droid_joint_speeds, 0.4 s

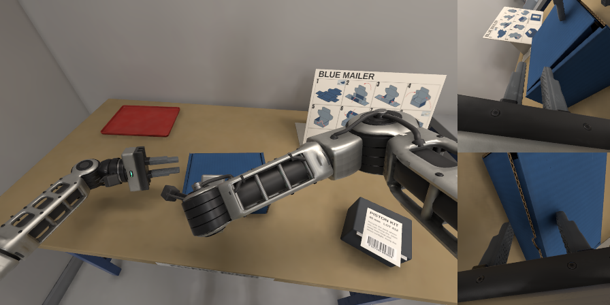R joints 76 6 -107 113 37 -93 25, 373 32 96, 58 0 -82, 82 -1 58, 60. L joints 16 41 -24 85 130 -62 -161, 456 152 129, 22 -97 -10, -37 1 -93, 22. Torso joints 472. Base. Head 0 46. Camera 121 0 527, 70 0 -72, 0 -100 0

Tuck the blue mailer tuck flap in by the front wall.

[-0.03, -0.01, -0.03, -0.03, -0.04, 0.02, 0.00, 0.46, 0.00, 0.00, 0.00, 0.00, 0.00, 0.00, 0.00, 0.80, 0.000, 0.000, 0.000, 0.000, 0.00, 0.00]
